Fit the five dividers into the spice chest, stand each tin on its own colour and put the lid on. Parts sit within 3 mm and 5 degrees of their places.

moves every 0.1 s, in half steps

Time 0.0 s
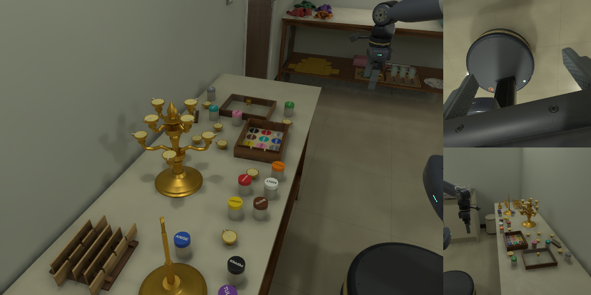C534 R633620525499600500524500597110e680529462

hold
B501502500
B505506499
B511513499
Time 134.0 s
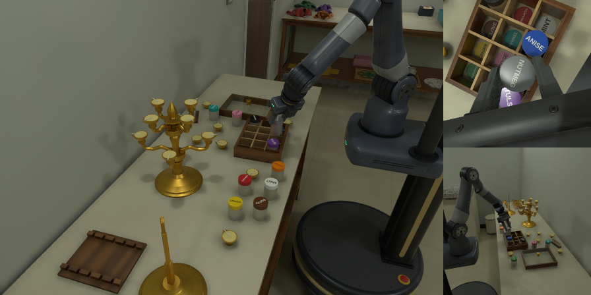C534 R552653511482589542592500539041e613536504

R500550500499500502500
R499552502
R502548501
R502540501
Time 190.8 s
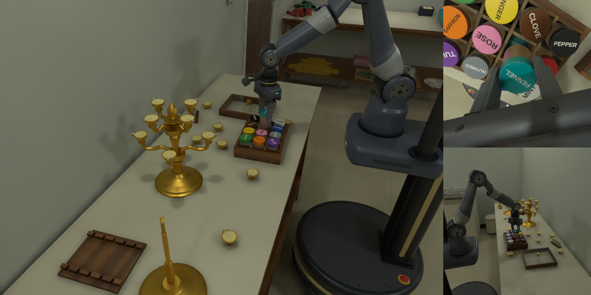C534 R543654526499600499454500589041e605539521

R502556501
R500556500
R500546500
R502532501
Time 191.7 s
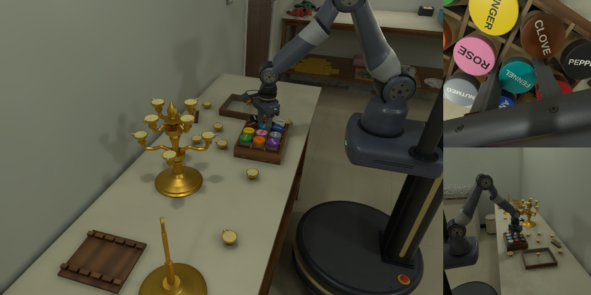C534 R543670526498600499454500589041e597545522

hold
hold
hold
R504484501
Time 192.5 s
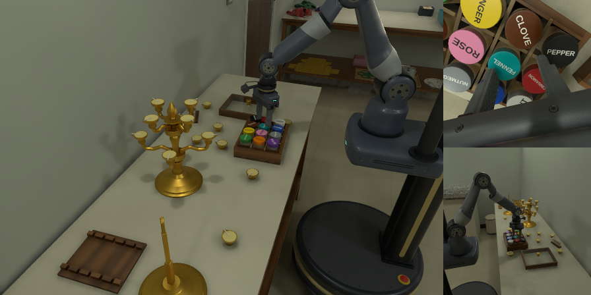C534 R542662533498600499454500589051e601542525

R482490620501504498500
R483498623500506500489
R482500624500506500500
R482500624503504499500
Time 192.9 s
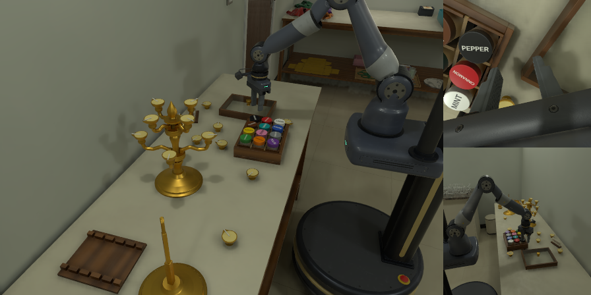C534 R538661556499600499457501590042e598547538

R481500622503504499500
R482502614503504499500
R485504602503504499500
R489508582
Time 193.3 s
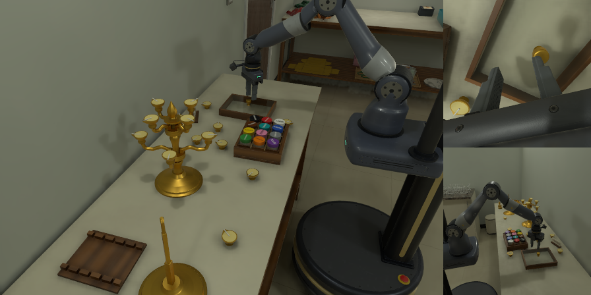C534 R534662585500600500460500592040e594555550

R494512553500502500500
R497512529
hold
hold
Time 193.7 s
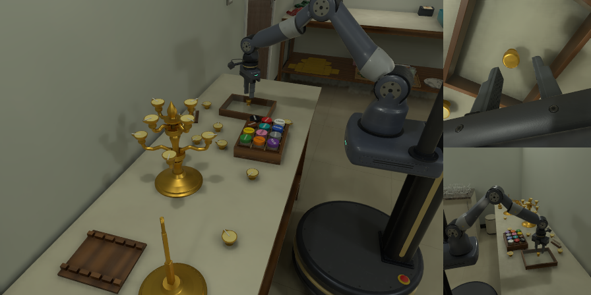C534 R533665592500600499460501592040e592559555

hold
R502498501
R501500498
R499506491
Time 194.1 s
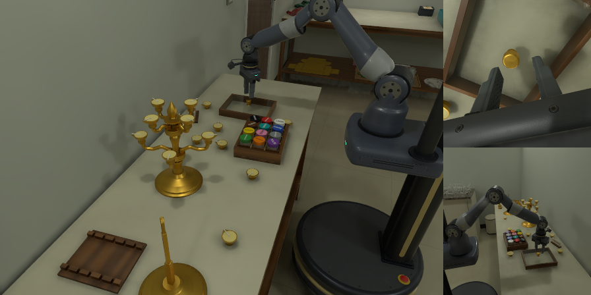C534 R532665592500600500461500592040e592559555

R498514484
R498526488
R500534496
R503532499
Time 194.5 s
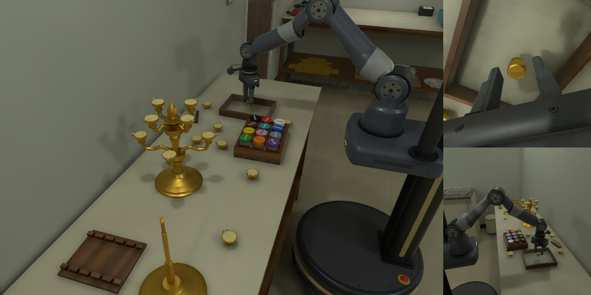C534 R532671590500600500461500592040e590562555

R503524499500500500472
R503512499
hold
hold
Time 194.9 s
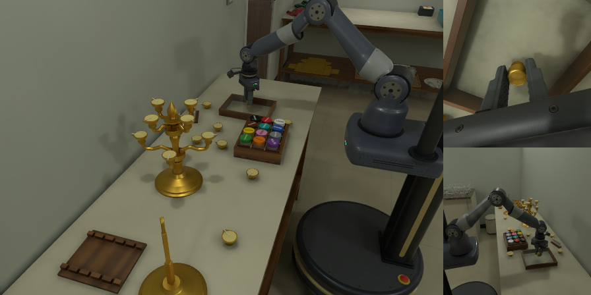C534 R532674590500600500461500592023e589563555

R502498501
hold
R502496501
R502480501
R503458499
R503430493501506503500
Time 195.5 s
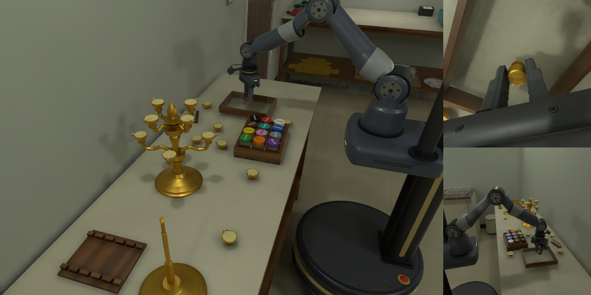C534 R532668590500600500461500592023e591561555

R502412484502514501500
R506412464500530500500
R511426442500546500500
R514452424500554500500
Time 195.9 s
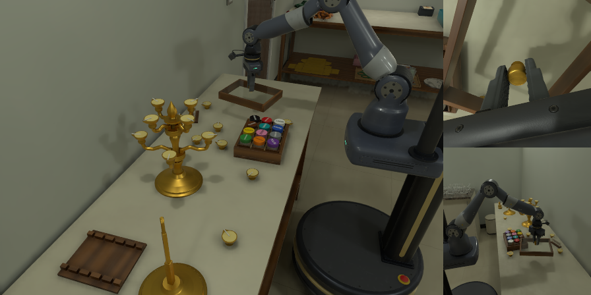C534 R533653583500600500482500598023e597551547

R512474412500556500500
R513488408500558500500
R517494405500558500500
R516496407500558500500
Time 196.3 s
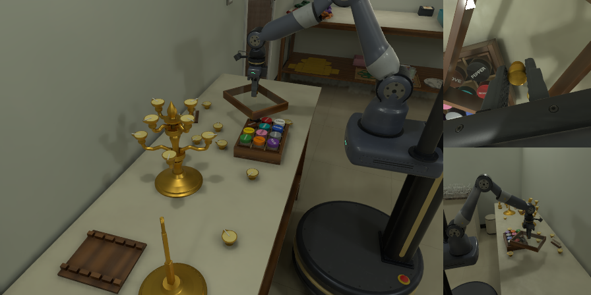C534 R536649563500600501526499597023e602544537

R513498408498558499500
R514498406500560500500
R516496407500558500500
R516498407499558502500
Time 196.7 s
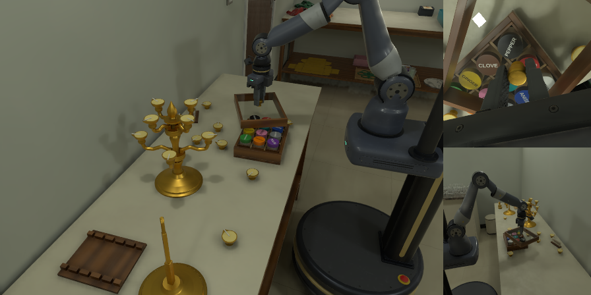C534 R539650542500600501566499575023e605540527

R515500409499554502500
R512502416500544500500
R511504429498530499500
R509508452498518499500
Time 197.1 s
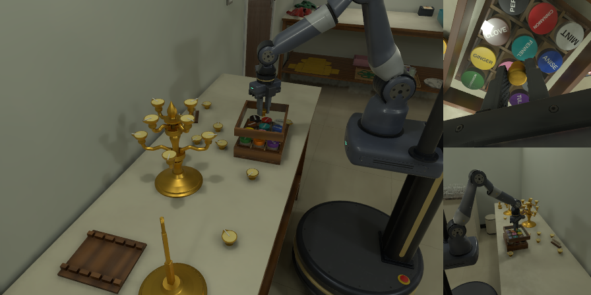C534 R541651524500600500587500550023e606538520

R507510471500508500500
R503506486
hold
hold
hold
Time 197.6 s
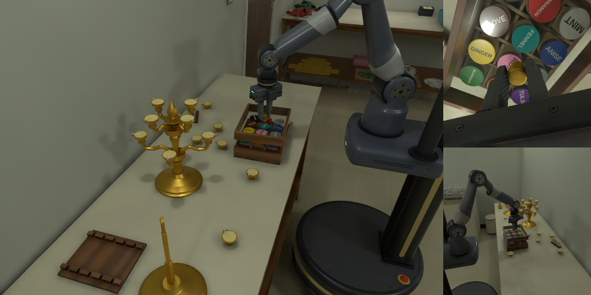C534 R542652520500600500589500547023e606539518

hold
R502500505496500500500
R501504509492502499500
R501514509493502497500
R500522504494500498500
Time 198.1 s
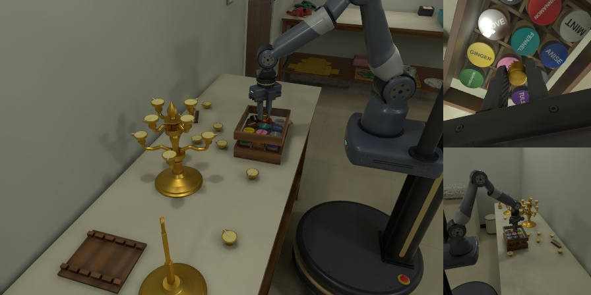C534 R541654521501600496589501546023e604540520

R501524503
R501522503
R503514499
R503504497
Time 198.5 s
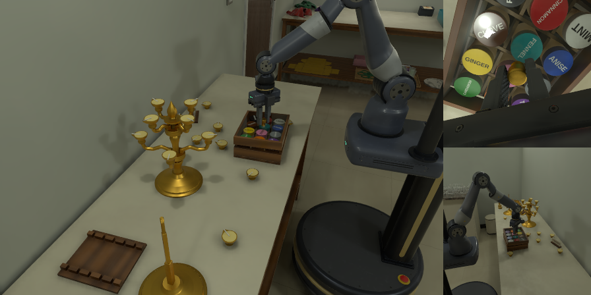C534 R541660521502600495589501546023e601542520

R503498497
R503498497
R503502497502500501500
R503506497
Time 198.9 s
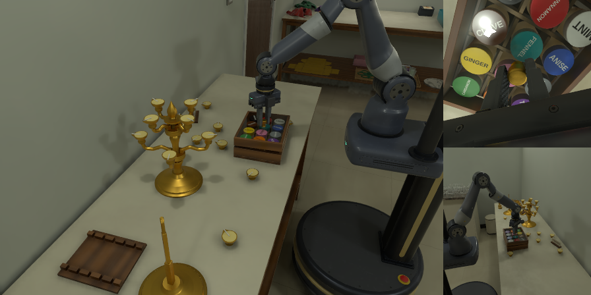C534 R542660520501600496589501546023e601542520

R504508500503500503500
R504508501
R502504501
hold
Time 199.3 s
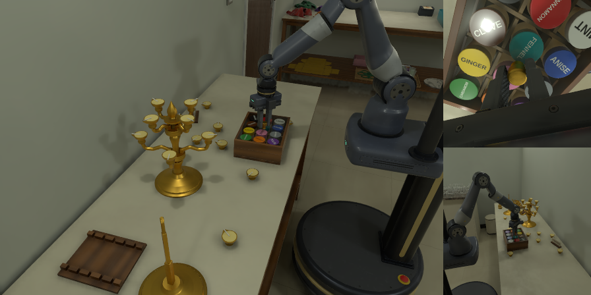C534 R542662520500600497589502546023e600542519

hold
R501502503502500501513
hold
hold
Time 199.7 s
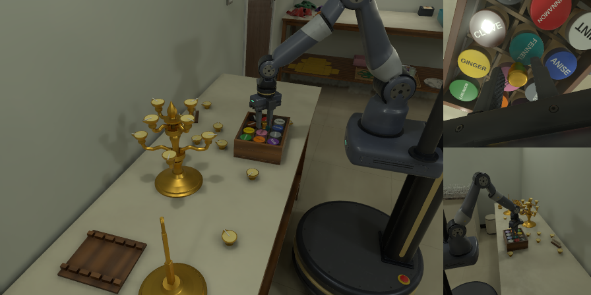C534 R542662520499600498589502546036e600542519

hold
R502484501
R502458501
R515428500
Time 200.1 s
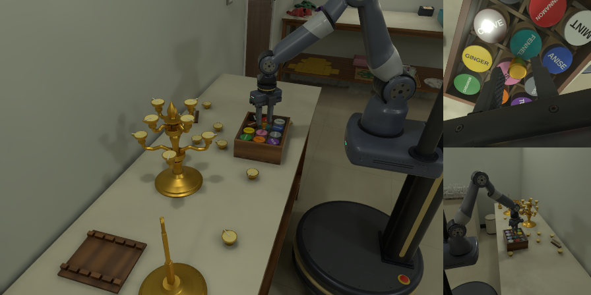C534 R542656520499600498589502546036e603540519

R541404499
R569406500
R589434499
R587460498501500498534
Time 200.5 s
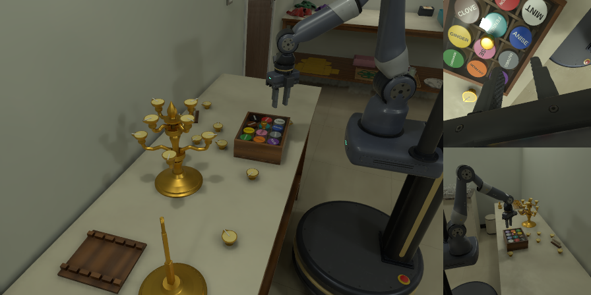C534 R557639520499600498589502546036e623531518

R565478498
R539490499
R517496500
hold
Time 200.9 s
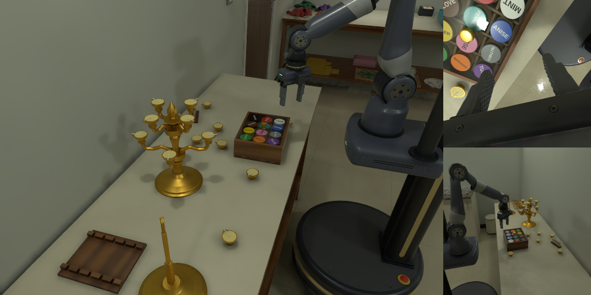C534 R565637519499600498589501546069e633528518

hold
hold
hold
hold
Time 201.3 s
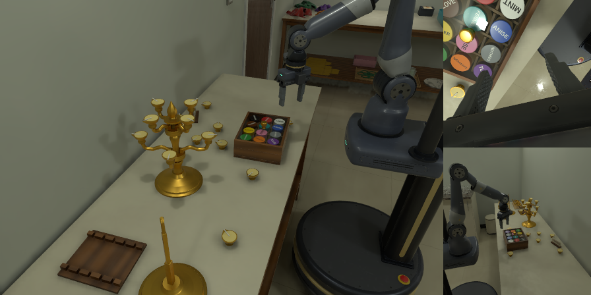C534 R564637519500600498589501546070e632528518

hold
hold
hold
hold
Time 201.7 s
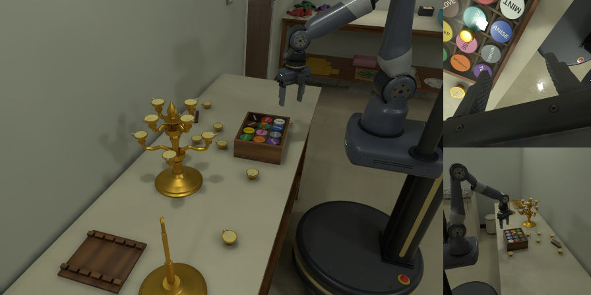C534 R564637519500600498589501546070e632528518

done
